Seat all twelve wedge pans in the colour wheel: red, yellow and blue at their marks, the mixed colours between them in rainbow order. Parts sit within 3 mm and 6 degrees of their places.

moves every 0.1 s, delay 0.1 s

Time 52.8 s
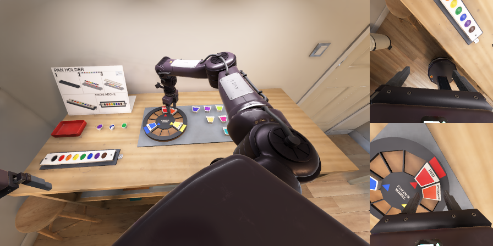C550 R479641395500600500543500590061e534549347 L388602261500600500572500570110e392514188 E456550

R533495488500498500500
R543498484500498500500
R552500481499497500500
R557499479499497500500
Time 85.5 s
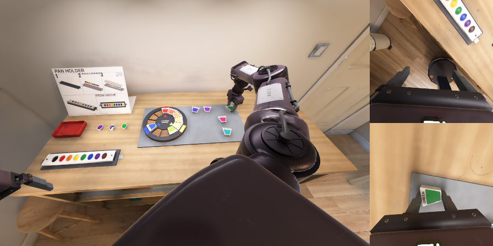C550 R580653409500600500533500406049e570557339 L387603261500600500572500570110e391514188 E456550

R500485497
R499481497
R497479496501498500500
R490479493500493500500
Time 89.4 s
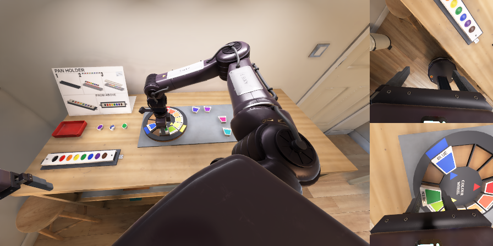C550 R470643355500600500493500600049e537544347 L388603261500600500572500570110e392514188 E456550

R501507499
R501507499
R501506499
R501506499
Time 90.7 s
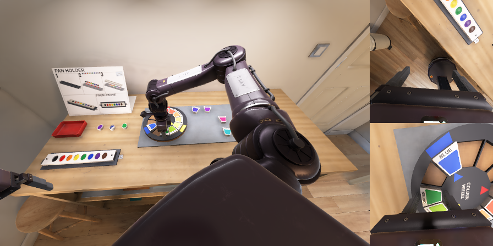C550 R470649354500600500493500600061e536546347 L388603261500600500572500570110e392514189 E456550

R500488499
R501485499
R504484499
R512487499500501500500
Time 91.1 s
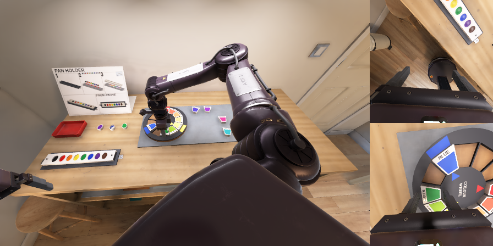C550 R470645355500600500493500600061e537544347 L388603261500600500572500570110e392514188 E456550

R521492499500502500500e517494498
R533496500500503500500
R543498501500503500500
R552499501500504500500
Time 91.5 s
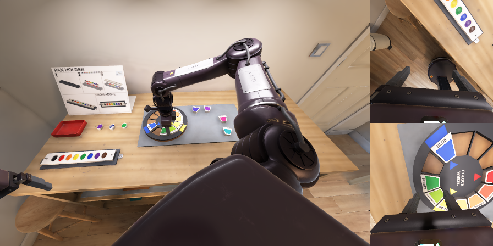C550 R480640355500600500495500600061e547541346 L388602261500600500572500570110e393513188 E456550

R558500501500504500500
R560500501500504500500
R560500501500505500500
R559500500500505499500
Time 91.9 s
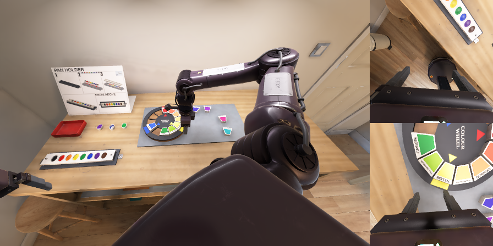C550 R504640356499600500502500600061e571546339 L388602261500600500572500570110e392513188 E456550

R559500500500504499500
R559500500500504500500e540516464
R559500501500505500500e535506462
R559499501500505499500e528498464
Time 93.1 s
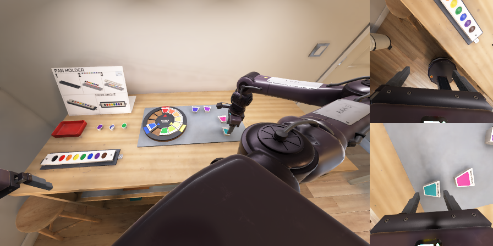C550 R563644358500600500517500599061e605548304 L387603261500600500572500570110e391514189 E456550

R500506498
hold
R500500498
hold
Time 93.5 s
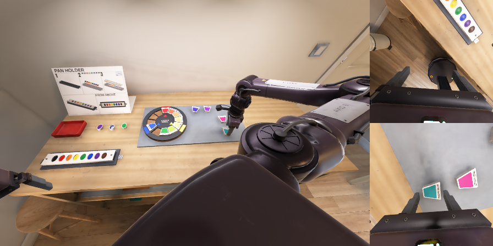C550 R563646358500600500517500599061e605547305 L387603261500600500572500570110e391514189 E456550

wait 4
R499499498
hold
hold
hold
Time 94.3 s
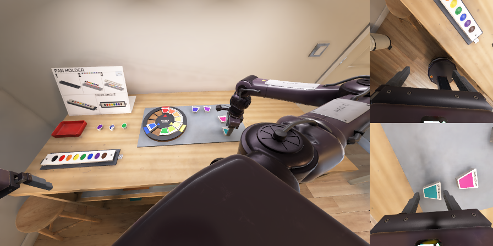C550 R563646358500600500517500599061e605547305 L387603261500600500572500570110e391514189 E456550

R500505500
R501510500500499500500
R501513500
R500513499
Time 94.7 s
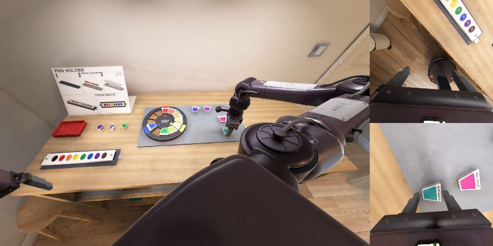C550 R563650358500600499516501599061e604547307 L387603261500600500572500570110e391514189 E456550

R500507499501500500500
hold
R500499498
R500499498500500500475
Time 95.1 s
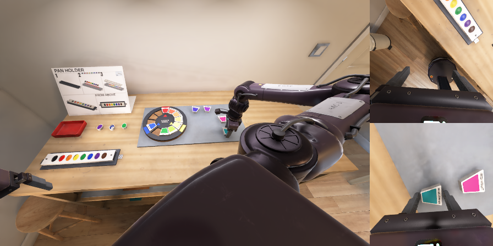C550 R563652358500600500516500599061e603547307 L387603261500600500572500570110e391514189 E456550

hold
hold
R500500499
R500500499
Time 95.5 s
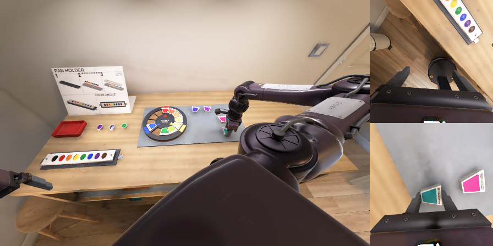C550 R563652358500600500516500599049e603547307 L387603261500600500572500570110e391514189 E456550

hold
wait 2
R500493499
R500486499
R499481499
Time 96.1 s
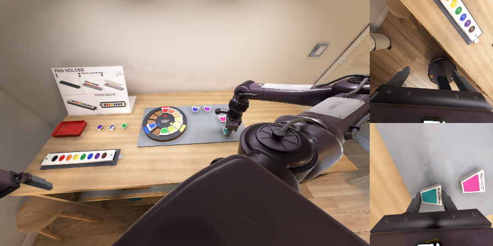C550 R563650358500600500516500599049e604547306 L387603261500600500572500570110e391514189 E456550

R498479499500502500500
R493480498500507500500
R486484498500513500500
R478490499500520500500
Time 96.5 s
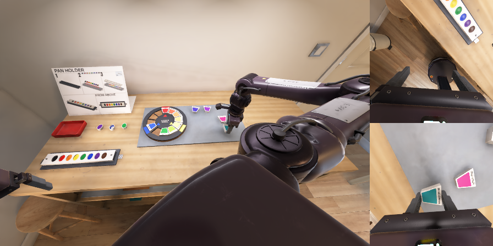C550 R561643358500600500521500598049e604546305 L387603261500600500572500570110e391514189 E456550

R471495499500527500500
R464498499500533500500
R460499498500537500500
R459499498500539500500
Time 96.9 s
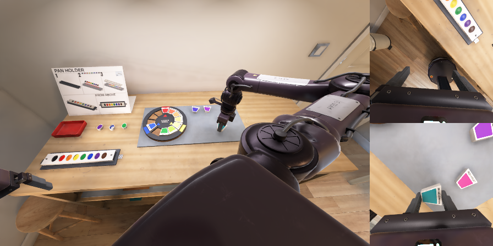C550 R549640358500600500558500582049e601548312 L387603261500600500572500570110e391514189 E456550

R459499498500539500500
R459499498500539500500
R459499498500540500500
R460499498500539500500
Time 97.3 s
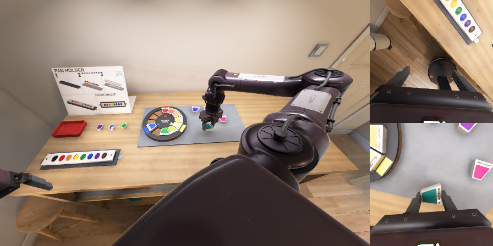C550 R528641358500600500596500528049e589552326 L387603261500600500572500570110e392514189 E456550

R459499498501539500500
R459499498501539500500e468505525
R459499498500540500500e464503524
R459498499500540500500
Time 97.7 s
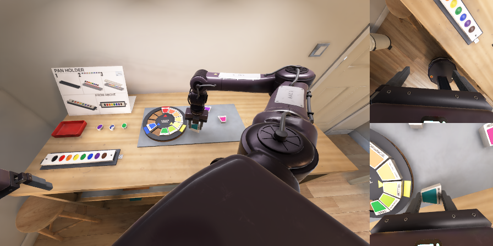C550 R510641357500600500595500468049e575555337 L388603261500600500572500570110e392514189 E456550

R460499498500539500500
R459499498500539501500e460495518
R459499498500539501500e458485516 Le500500503
R459497499501539500500e456482513 Le500500504
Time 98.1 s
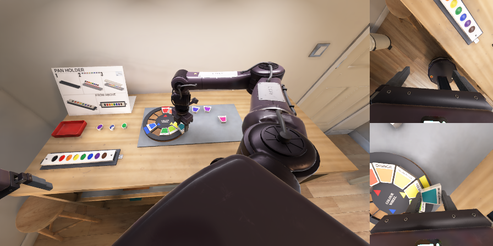C550 R494641357500600499565499424049e563555342 L388603261500600500572500570110e392514188 E456550

R460498498501539500500e454481509
R460498499500539500500e454483506
R460498499500539501500e456491503
R463499499500536501500e461497501
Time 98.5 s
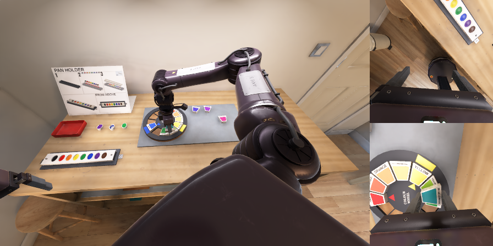C550 R476640357500600500511500401049e544546347 L388602261500600500572500570110e392514188 E456550

R469500499500531500500e465498499
R477501499500523500500e471501498
R484502499501516500500e480503498
R492502498501509501500
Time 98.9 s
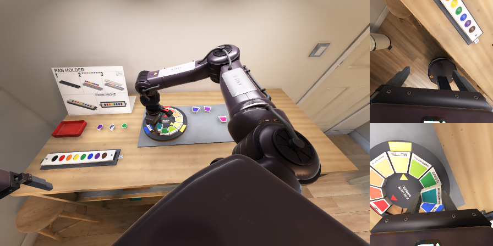C550 R461641357501600500462500408049e528546346 L388603261500600500572500570110e392514188 E456550

R498502499500504501500
hold
hold
hold
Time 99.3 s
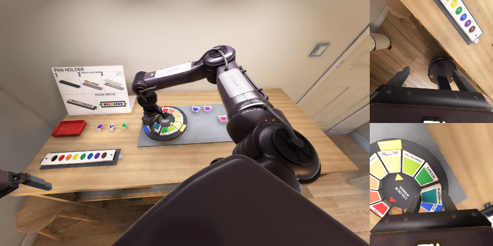C550 R459642357500600500456500410049e528546346 L388602261500600500572500570110e392514188 E456550

hold
hold
R502499499
hold
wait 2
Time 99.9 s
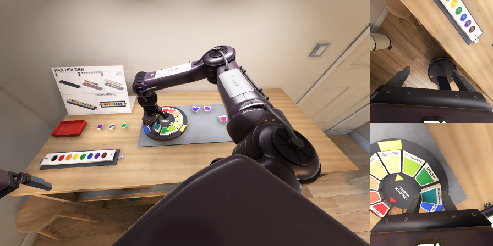C550 R459642357500600500456500410049e528546346 L388602261500600500572500570110e392514188 E456550

R501502499
R501504499
R501507499
R501508500
R501507500
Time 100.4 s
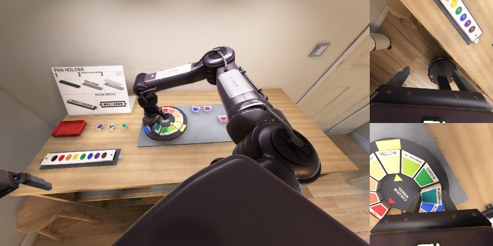C550 R459644357500600500456500410049e528547346 L388602261500600500572500570110e392514188 E456550

R501506499
R501506499
R501505499
hold
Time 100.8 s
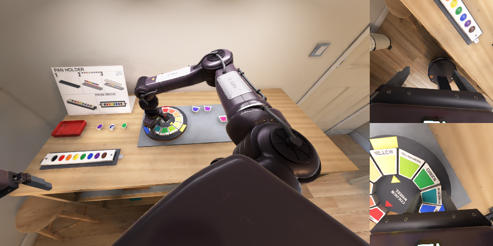C550 R459647357500600500456500410049e527549346 L388602261500600500572500570110e392514188 E456550

hold
R501500499500500500512
hold
hold
hold
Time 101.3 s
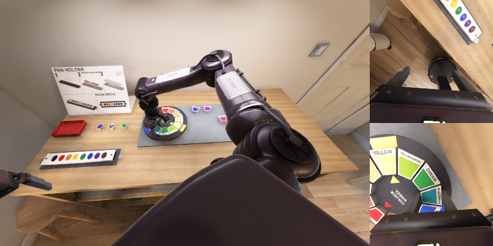C550 R459648357500600500456500410060e527549346 L388602261500600500572500570110e392514188 E456550

hold
R501494499
R501488499
R501484500
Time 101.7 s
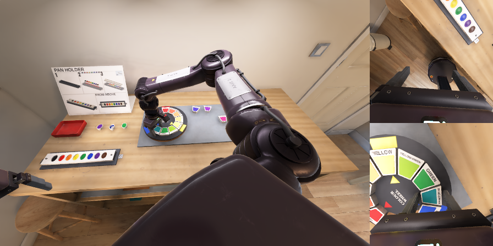C550 R460646357500600500456500410061e528548346 L388602261500600500572500570110e392514188 E456550

R503484501
R510487507500499500500
R518491514
R529496522500498500500e519495501
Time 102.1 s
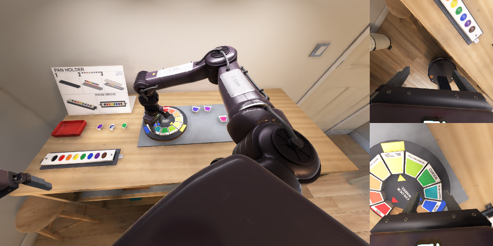C550 R462640359500600500457500410061e532546347 L388602261500600500572500570110e392514188 E456550

R539499530500497500500
R547499536500496500500
R552500540500495500500
R553499542500496500500
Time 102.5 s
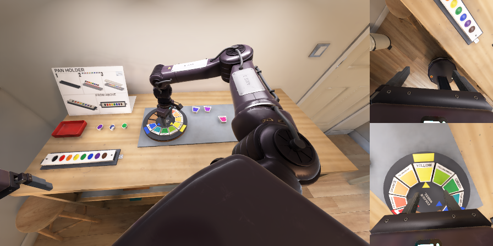C550 R477641371500600500461500408061e543545347 L388603261500600500572500570110e392514188 E456550

R553499543500496500500e519499497
R552499542500495500500e514497497
R550499539501496499500
R544499533501497499500
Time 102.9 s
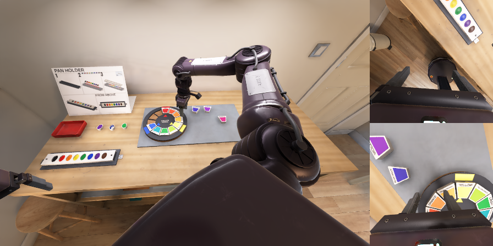C550 R503640393499600500468499405061e555545345 L388602261500600500572500570110e392514188 E456550

R535499526501497500500
R524501518
R514505511500499499500
R506508504
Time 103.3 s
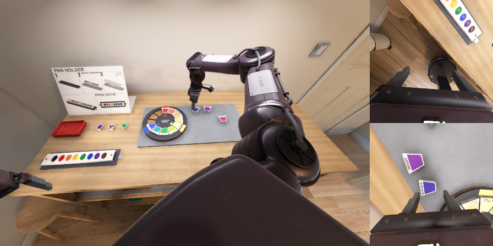C550 R516641403499600500472500404061e555546344 L388602261500600500572500570110e392514188 E456550

R501508500
R500507498501500500500
R500505498
hold
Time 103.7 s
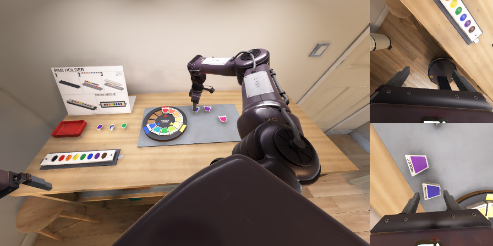C550 R518645405500600500472500404061e554548345 L388602261500600500572500570110e392514188 E456550

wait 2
R500499498
hold
R500499498
hold
R499498497
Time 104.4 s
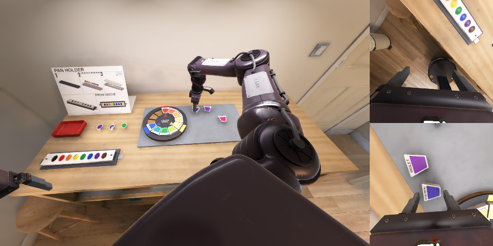C550 R518646405500600500472500404061e554548345 L388602261500600500572500570110e392514188 E456550

hold
hold
R501499499
R501502499
R501507498
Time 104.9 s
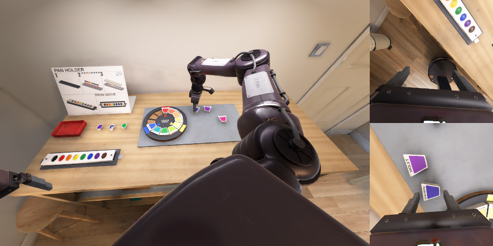C550 R518646405500600500472500404061e554548345 L388602261500600500572500570110e392514188 E456550

R500511498
R500513498
R500510498
R500504498
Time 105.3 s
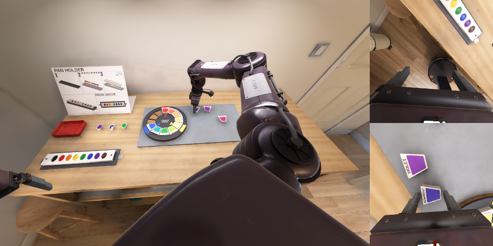C550 R518651405500600500472500404061e553550345 L388602261500600500572500570110e392514188 E456550

hold
hold
R500498499500499500475
R500499499
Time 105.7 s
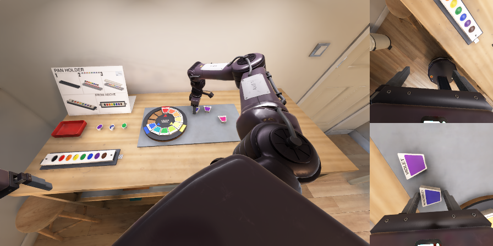C550 R518652404500600500472500404061e553551345 L388602261500600500572500570110e392514188 E456550

hold
hold
hold
hold
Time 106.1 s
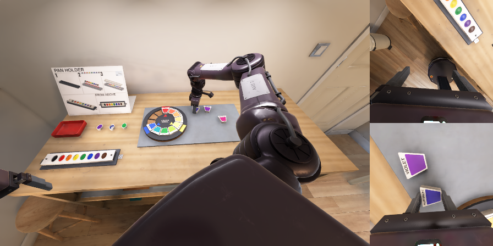C550 R518652405500600500473500404049e552551346 L388602261500600500572500570110e392514188 E456550

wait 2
R500492498
R500485498
R499480498
R497478497500498500500
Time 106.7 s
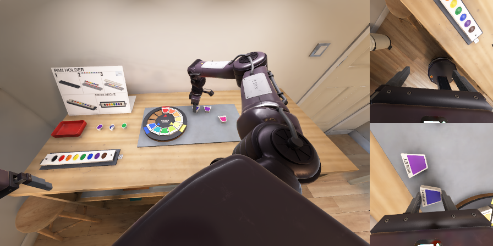C550 R518647404500600500473500404049e554549345 L388602261500600500572500570110e392514188 E456550

R490480494500492500500
R480484490500485500500
R468490485500476500500
R458495480500467500500
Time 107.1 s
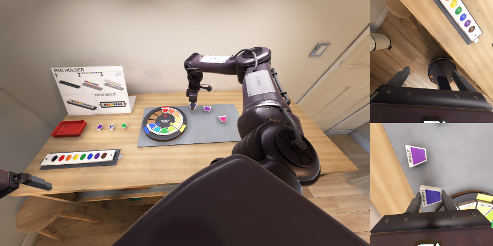C550 R509641401500600500496500400049e552546345 L388602261500600500572500570110e392514188 E456550

R448497477500460500500
R442498475500456500500
R441499473500454500500
R441499473500454500500
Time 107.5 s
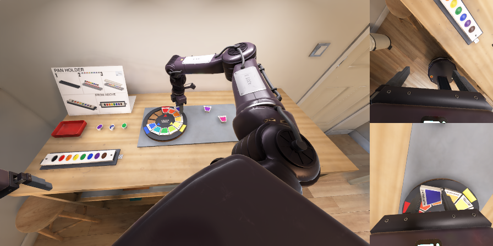C550 R488640392500600500551500414049e543544346 L388602261500600500572500570110e392514188 E456550

R441499473500454501500e452492496
R443499474501455501500e453499494
R448498477501459500500
R455500479500464500500
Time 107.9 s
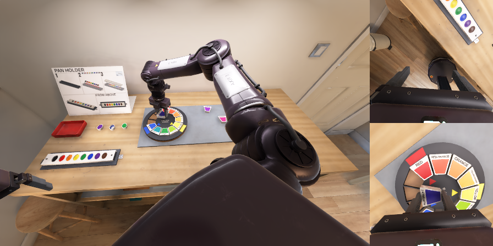C550 R462641381500600500595500468049e524542345 L388603261500600500572500570110e392514188 E456550

R465500484500473501500
R477502489500481501500
R488502494500489500500e484510495
R496502497
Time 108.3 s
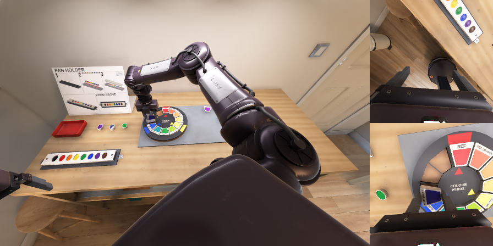C550 R448642375500600500600500506049e510543341 L388603261500600500572500570110e393514188 E456550

hold
hold
hold
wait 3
R503499500
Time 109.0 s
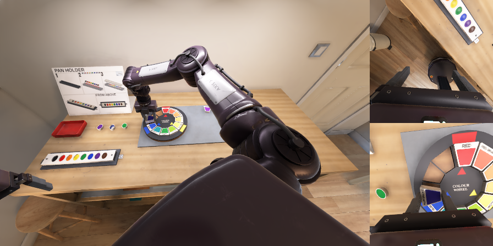C550 R447642374500600500600500507049e509545341 L388603261500600500572500570110e392514188 E456550

hold
hold
hold
R501501499500499500500
R501504499
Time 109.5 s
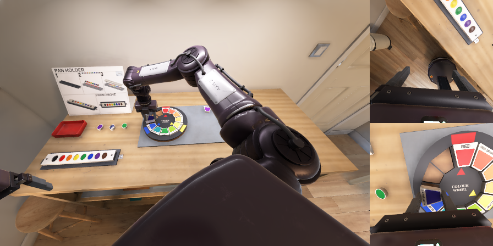C550 R447642375500600500600500507049e509545341 L388603261500600500572500570110e392514188 E456550

R501507499
R501508499
R501508499
R501507499
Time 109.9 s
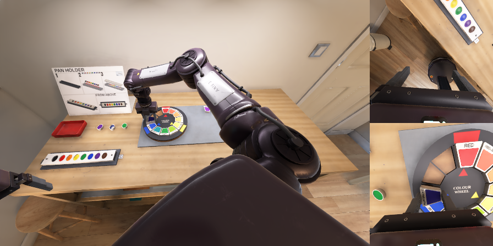C550 R447645375500600500600500507049e508547341 L388603261500600500572500570110e392514188 E456550

R502506499
R502504499
R501502499
hold
